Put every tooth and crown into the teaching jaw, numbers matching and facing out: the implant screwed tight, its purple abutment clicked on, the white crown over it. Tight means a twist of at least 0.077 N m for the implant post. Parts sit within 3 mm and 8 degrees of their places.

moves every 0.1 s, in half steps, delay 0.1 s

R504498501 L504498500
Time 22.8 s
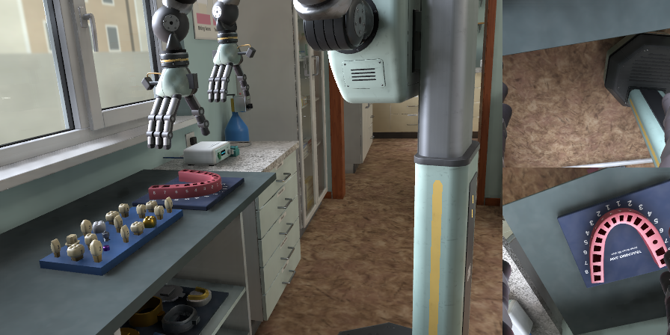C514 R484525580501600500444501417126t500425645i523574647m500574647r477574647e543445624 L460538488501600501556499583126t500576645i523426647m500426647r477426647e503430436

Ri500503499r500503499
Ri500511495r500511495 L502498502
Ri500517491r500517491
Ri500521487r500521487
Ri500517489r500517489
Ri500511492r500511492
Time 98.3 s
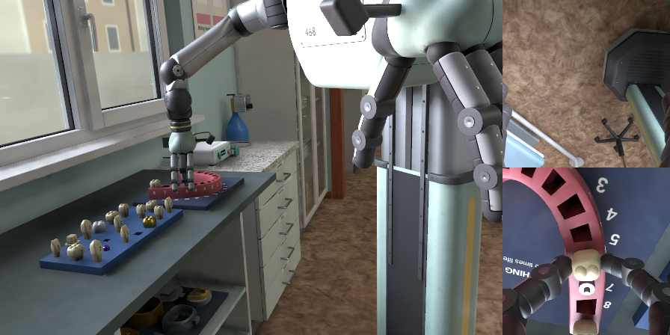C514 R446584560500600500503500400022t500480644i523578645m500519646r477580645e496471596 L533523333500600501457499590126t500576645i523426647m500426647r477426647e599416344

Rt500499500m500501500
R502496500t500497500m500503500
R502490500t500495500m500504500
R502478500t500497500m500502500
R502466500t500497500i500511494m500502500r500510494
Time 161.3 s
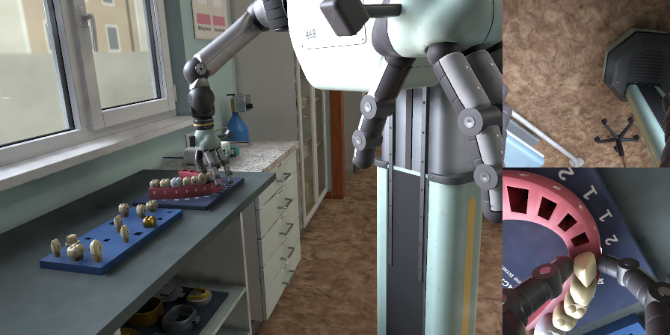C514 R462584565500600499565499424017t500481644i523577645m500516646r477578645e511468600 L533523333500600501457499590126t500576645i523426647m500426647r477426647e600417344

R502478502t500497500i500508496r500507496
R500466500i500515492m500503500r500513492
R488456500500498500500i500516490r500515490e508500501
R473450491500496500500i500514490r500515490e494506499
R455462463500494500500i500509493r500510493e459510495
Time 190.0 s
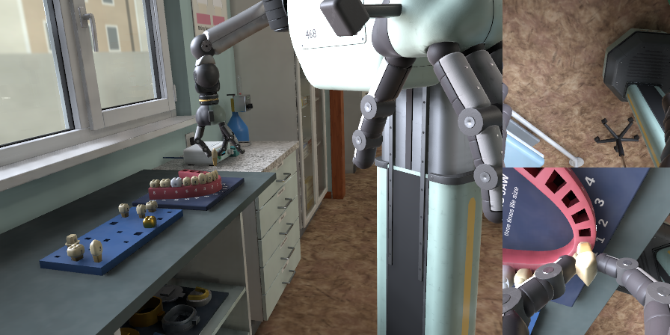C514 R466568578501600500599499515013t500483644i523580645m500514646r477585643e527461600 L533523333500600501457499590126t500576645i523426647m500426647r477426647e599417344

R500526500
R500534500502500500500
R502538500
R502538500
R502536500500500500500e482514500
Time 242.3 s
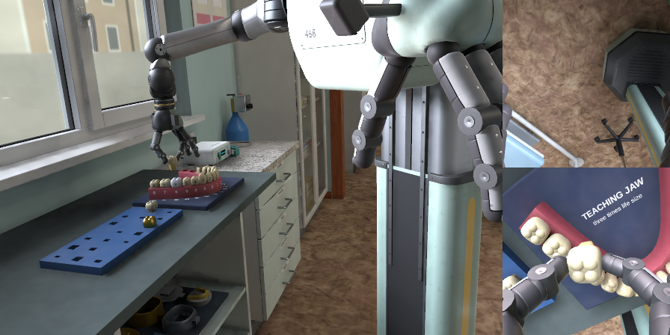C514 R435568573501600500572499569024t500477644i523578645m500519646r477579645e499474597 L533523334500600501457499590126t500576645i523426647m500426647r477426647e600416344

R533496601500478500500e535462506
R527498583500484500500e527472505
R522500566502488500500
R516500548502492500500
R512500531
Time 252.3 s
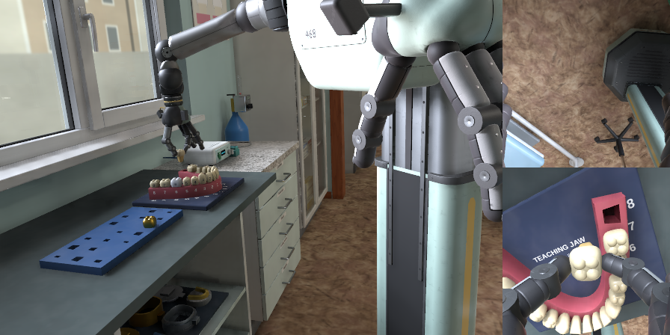C514 R436569599501600500563499578022t500479645i523584643m500519646r477578645e503468598 L533523334500600501457499590126t500576645i523426647m500426647r477426647e599416344

R508500531500490502500e506504501
R506500515
hold
hold
hold
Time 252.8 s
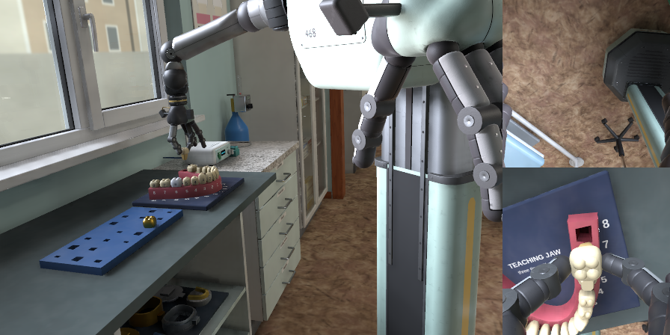C514 R438569607501600500556500583022t500479645i523584643m500519646r477578645e504468599 L533523334500600501457499590126t500576645i523426647m500426647r477426647e599416344

R500504498
R500514496
R501522496
R502530498
R502534500
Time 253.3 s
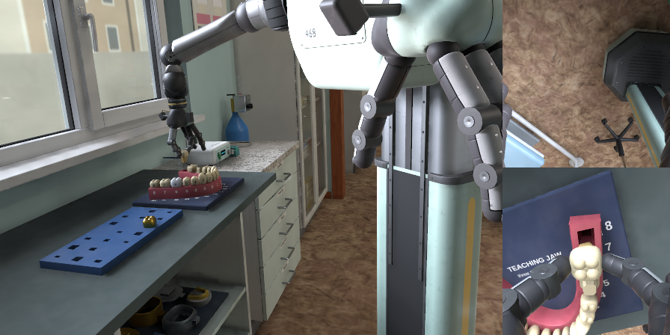C514 R437572606501600500556499583022t500479645i523584643m500519646r477578645e503468598 L533523334500600501457499590126t500576645i523426647m500426647r477426647e599416344

R502534500
R502532500
R502528500
R504522500
R504514500
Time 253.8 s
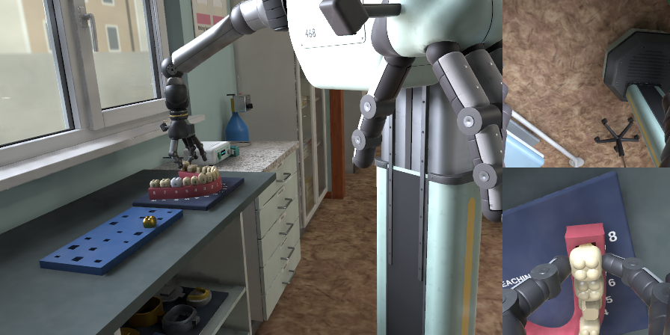C514 R437582606501600500556499583022t500479645i523584643m500519646r477578645e499469597 L533523334500600501457499590126t500576645i523426647m500426647r477426647e599416344

R502504500
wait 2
Rt500507498i500504497m500490497
Rt500502499i500501499m500497499
R502496500t500499500i500501500m500501500
hold
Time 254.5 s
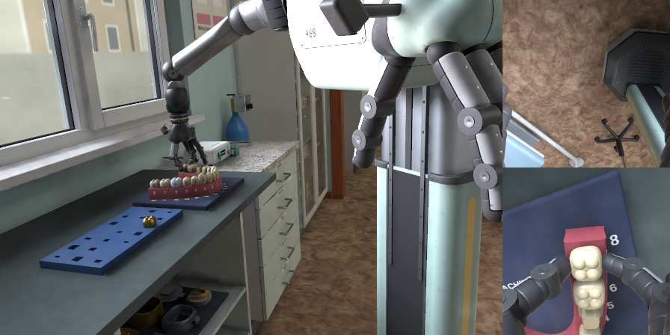C514 R437584606501600500556499583023t500479645i523582644m500520647r477578645e498470597 L533523333500600501457499590126t500576645i523426647m500426647r477426647e599416344

Rt500499500
Rt500499500m500501500
R502496500t500497500i500504498m500503500r500504498
R502490500t500493500i500508495m500507500r500511494
R502478500i500509494r500514492
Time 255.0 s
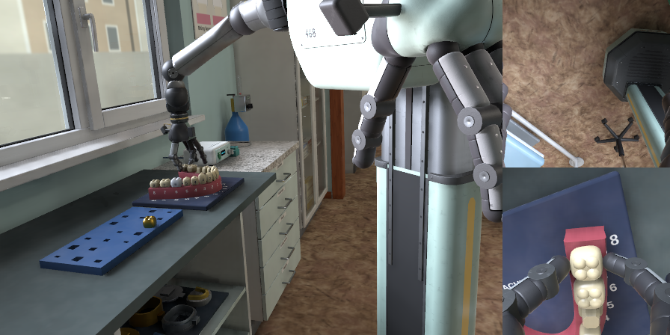C514 R437583606501600500556499583027t500477645i523585643m500522647r477579645e498470597 L533523334500600501457499590126t500576645i523426647m500426647r477426647e599416344

R501466494i500512491r500515491
R497462472500498500500i500509493r500513491e513500504
R491464445500494500500i500504496r500510492e508506503
R486474419500490500500i500504497
R483486397500488500500r500504496
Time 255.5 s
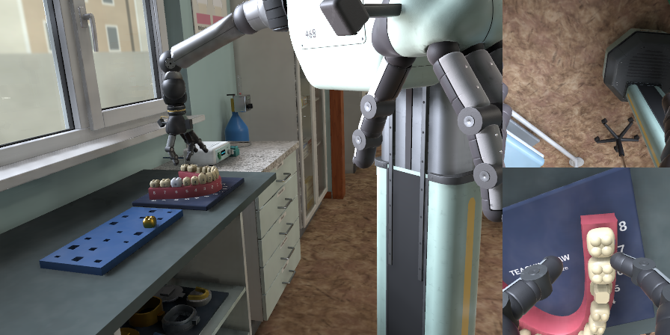C514 R436576600500600500554500584040t500471645i523596635m500528647r477598633e501469598 L533523334500600501457499590126t500576645i523426647m500426647r477426647e599416344

R480494386500486500500i500505496
R479496380500484500500
R481498381500482500500i500504496
R481500383500480500500i500503497
R479500382498480500500i500503497
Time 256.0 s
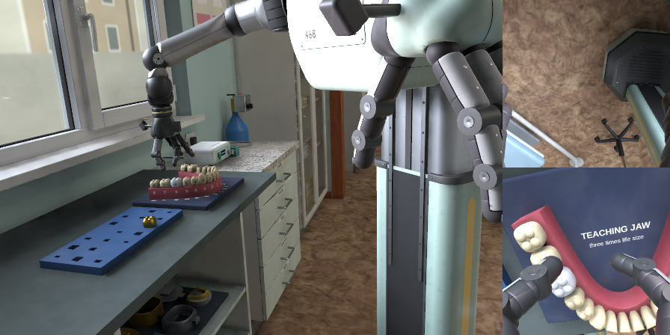C514 R430574570500600501542499591040t500471645i523600632m500528647r477598633e492471595 L533523333500600501457499590126t500576645i523426647m500426647r477426647e600416344

R477498380498480500500
R479498382500480500500
R479498382500480500500
R479498380498480500500e422514443
R479500382498482500500e423510435
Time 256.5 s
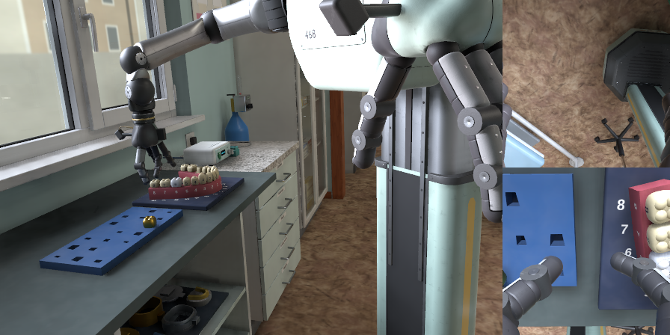C514 R424574538500600501524499597040t500471645i523599632m500528647r477598633e473475585 L533523333500600501457499590126t500576645i523426647m500426647r477426647e600416344

R480502388500484500500e427512431
R485506397500488500500i500504496e437512433
R487510415498490500500e448512438
R490512435498494500500
R495516460500496500500
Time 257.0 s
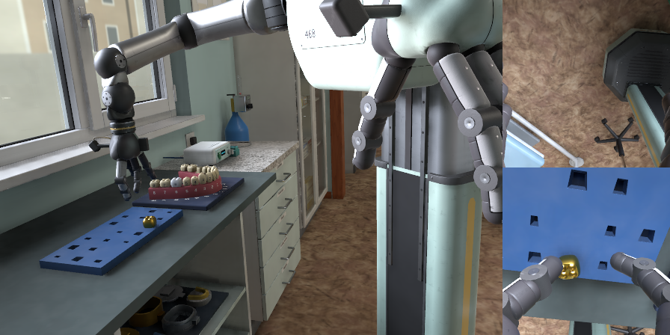C514 R419575510500600500511500599040t500471645i523600632m500528647r477598633e456478568 L533523333500600501457499590126t500576645i523426647m500426647r477426647e600416344

R497516478
R499512490
hold
hold
hold
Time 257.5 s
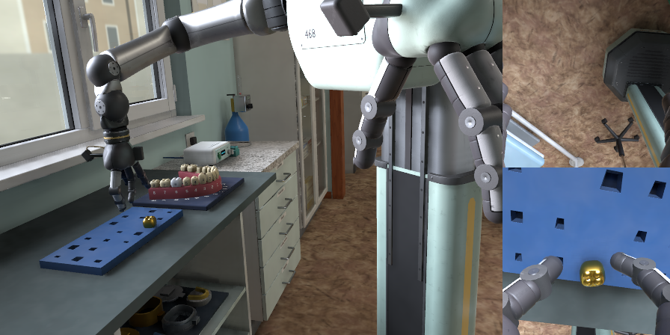C514 R418579503500600500509500600040t500471645i523600632m500528647r477598633e452480562 L533523333500600501457499590126t500576645i523426647m500426647r477426647e600416344

R502498502
hold
R502498504
hold
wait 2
R506496501500512500500t500502499i500503497m500497499
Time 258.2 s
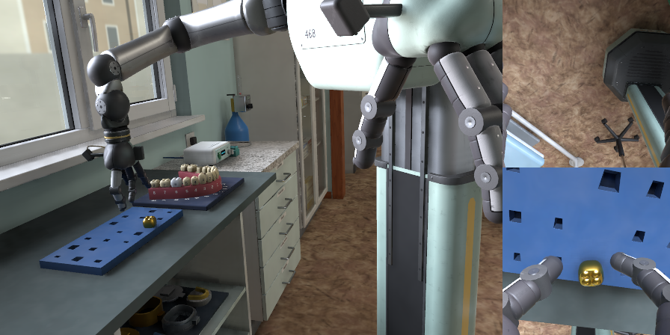C514 R418579504500600500509500600040t500471645i523600632m500528647r477598633e452480562 L533523333500600501457499590126t500576645i523426647m500426647r477426647e600416344

R510494501500526500500t500505499i500501499m500492498r500503498
R514496500498542500500t500501500i500503497m500498500r500504496
R518496502498554500500t500504499i500502498m500495499r500503498
R518496502500556500500t500499501i500504496m500503501r500503497
R516498500500558500500
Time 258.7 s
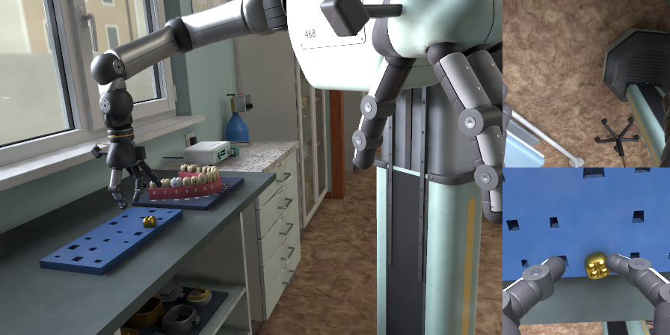C514 R421578504500600500538500593033t500473644i523598633m500524646r477601631e453481564 L533523333500600501457499590126t500576645i523426647m500426647r477426647e600416344

R516500500500558500500i500504496
R514498500500558500500t500499500
R514498500500558500500
R514498500500558500500i500507494
R514498500500558500500e500500500
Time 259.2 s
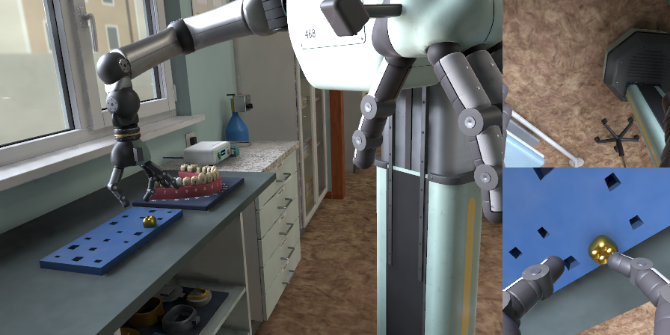C514 R424578504500600500581500559036t500472645i523598633m500526647r477603629e455482565 L533523333500600501457499590126t500576645i523426647m500426647r477426647e600416344

R516500500500560500500i500504496e500496502
R518500500498558500500
R518500502498556500500
R516502502500548500500
R514502500500538500500
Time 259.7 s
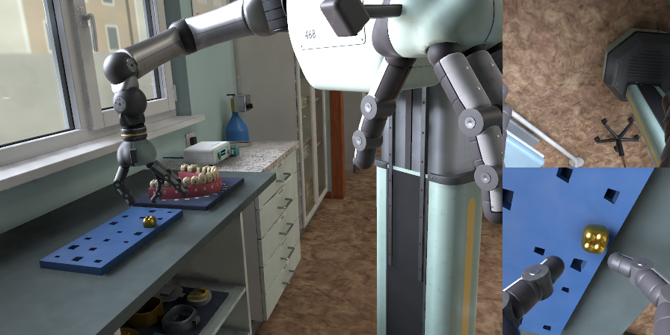C514 R428578504500600500600500509036t500472645i523602629m500526647r477603629e456482567 L533523333500600501457499590126t500576645i523426647m500426647r477426647e600416345

R508500499500520500500
hold
hold
hold
R502506502
R504512500
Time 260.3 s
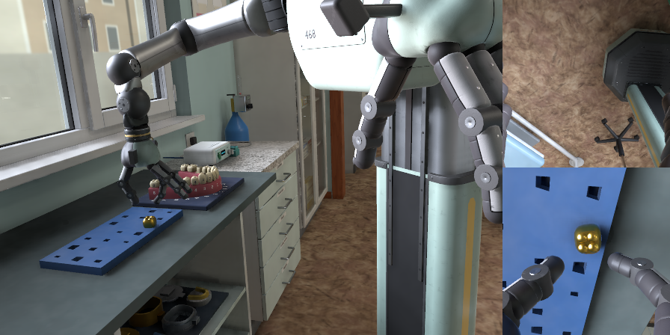C514 R430579503500600500600500492036t500472645i523602629m500526647r477603629e456482567 L533523333500600501457499590126t500576645i523426647m500426647r477426647e600416345

R504520500
R504526501
R502532502
R502534502
R502530502
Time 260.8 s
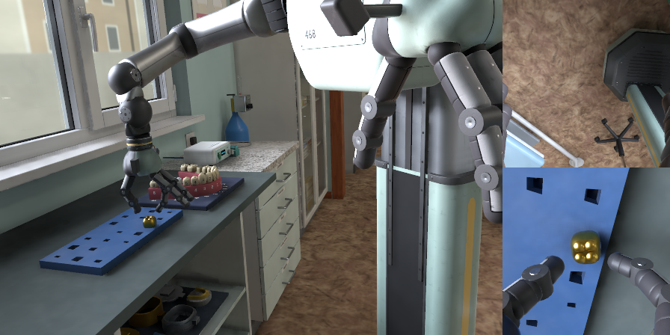C514 R431585503500600500600500492036t500472645i523602629m500526647r477603629e456485566 L533523333500600501457499590126t500576645i523426647m500426647r477426647e600416345

R502526502
R502518500
R502510500
R500504502
hold
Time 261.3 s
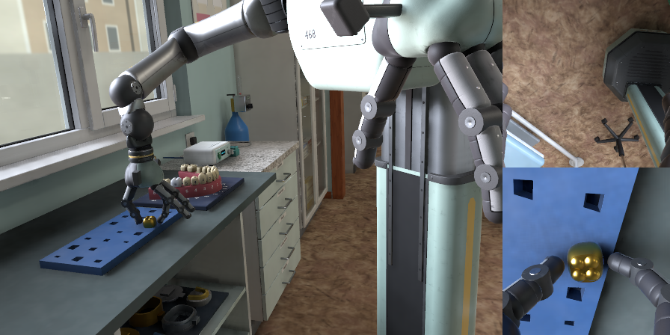C514 R431591503500600500600500492036t500472645i523602629m500526647r477603629e455487565 L533523333500600501457499590126t500576645i523426647m500426647r477426647e600416345

hold
R502498500
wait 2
Rt500503500m500497500
Rt500505500m500495500
hold
Rt500505500m500495500
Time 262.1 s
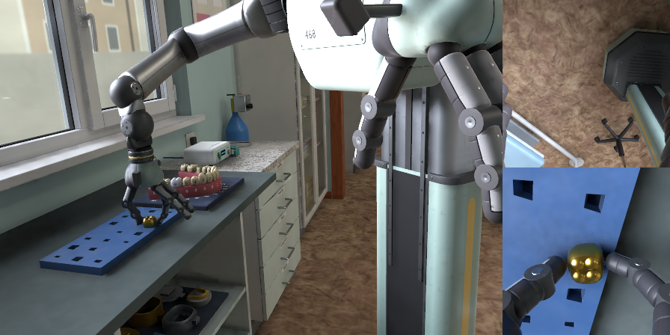C514 R430592503500600500600500492030t500475645i523602629m500523647r477603629e455488565 L533523333500600501457499590126t500576645i523426647m500426647r477426647e600416345

Rt500501500m500498500
Rt500504499i500498502m500493498r500497502
Rt500507498i500495504m500489496r500494505
Rt500508497i500494505m500487495r500494505
R502492502t500509497i500494505m500488496r500494505
R502480502i500494505r500494505
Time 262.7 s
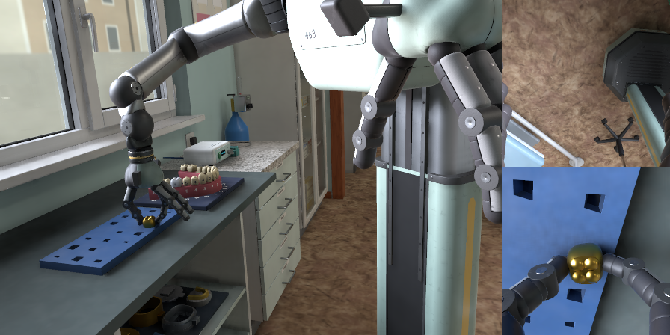C514 R430592503500600500600500492024t500477645i523599632m500519646r477598633e455488565 L533523333500600501457499590126t500576645i523426647m500426647r477426647e600416345

R502462502i500493505r500493505
R502444504500498500500i500493504r500493504
R506434519500492500500i500493504r500493504
R512434549500484500500i500493504r500493504
R520448580500476500500i500493504r500493504
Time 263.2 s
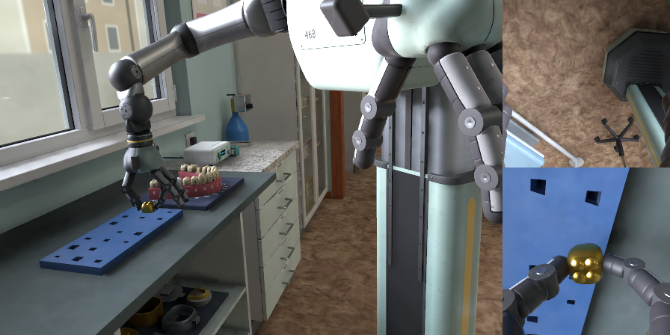C514 R431580505500600500600500494024t500478644i523589639m500519646r477588639e457483569 L533523333500600501457499590126t500576645i523426647m500426647r477426647e600416345

R523468604500470500500i500494503r500493504
R527486618502466500500i500494503r500493503
R527496620502462500500i500495503
R527498620500460500500
R529500617500458498500
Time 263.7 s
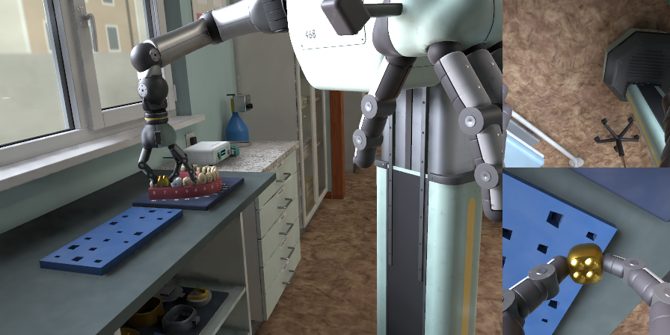C514 R437573532500600500597500523024t500478644i523580644m500519646r477578645e477475587 L533523334500600501457499590126t500576645i523426647m500426647r477426647e600416345

R529498619502458500500
R527498620502458500500e581476534
R527498620500458500500e580482526
R527500618500460500500
R529500615502464500500
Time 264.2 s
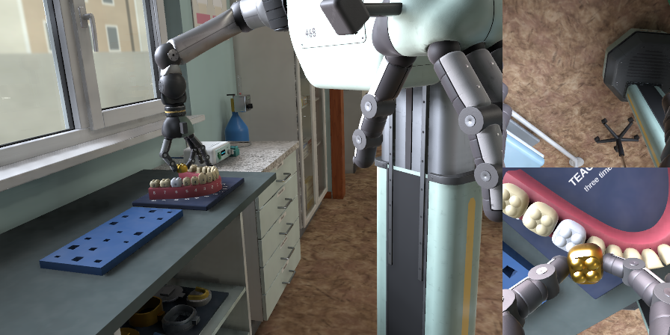C514 R443573564500600500581500558024t500478644i523578645m500519646r477577645e500467598 L533523333500600501457499590126t500576645i523426647m500426647r477426647e600416344

R526498608502468500500
R522498594500474500500
R518498576500482500500
R515500559502488502500e518496502
R511500539500492502500
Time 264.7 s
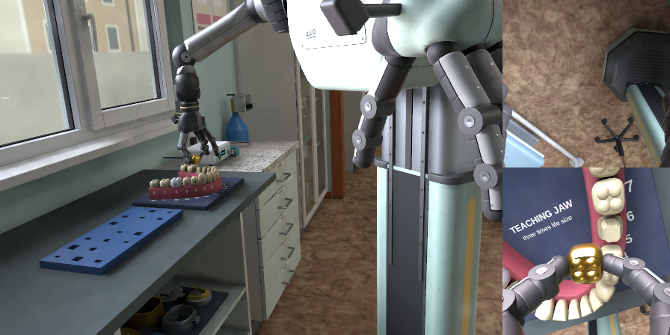C514 R450573591501600500563500578024t500478644i523578645m500519646r477577645e511461600 L533523333500600501457499590126t500576645i523426647m500426647r477426647e599416344

R507500525500496500500
hold
hold
hold
hold
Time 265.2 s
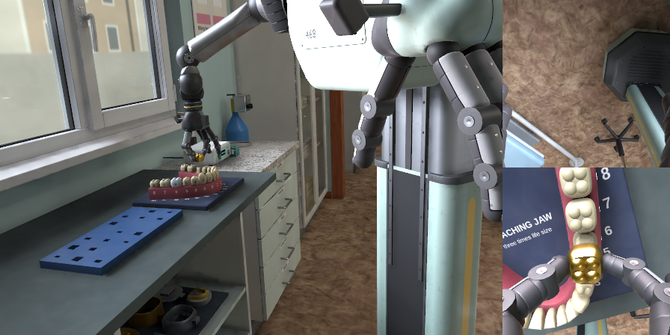C514 R451574597500600500560500580024t500478644i523578645m500519646r477577645e513461600 L533523333500600501457499590126t500576645i523426647m500426647r477426647e599416344

hold
R504498498
hold
R502498498
hold
hold
